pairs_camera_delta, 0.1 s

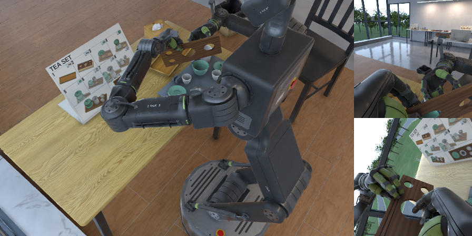R 98 -325 1344, -3 70 -71, -94 23 26, 38, tips 15 10 124, 15 83 126, 6 44 74, -10 40 66, -22 39 60. L 15 -304 1299, 61 24 75, 15 90 -40, 3, tips 14 -33 124, 21 -50 125, 5 -50 125, -10 -43 56, -22 -42 51. Base. Camera 1158, 1 -62 -78

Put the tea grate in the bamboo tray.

R: position x=+1 y=+14 z=-6 rotation rx=-0.9 ry=-2.0 rz=+2.4 grip=+1 thumb thumb_x=+0 thumb_y=+0 thumb_z=+0 index index_x=+0 index_y=+0 index_z=+0 middle middle_x=+0 middle_y=+0 middle_z=+0 ring ring_x=+0 ring_y=+0 ring_z=+0 little little_x=+0 little_y=+0 little_z=+0 | L: position x=+0 y=+0 z=+0 rotation rx=+0.0 ry=+0.1 rz=-0.1 grip=-3 thumb thumb_x=+3 thumb_y=-21 thumb_z=-7 index index_x=-1 index_y=+11 index_z=-5 middle middle_x=+1 middle_y=+8 middle_z=-5 ring ring_x=+0 ring_y=+1 ring_z=+0 little little_x=+1 little_y=+0 little_z=+0
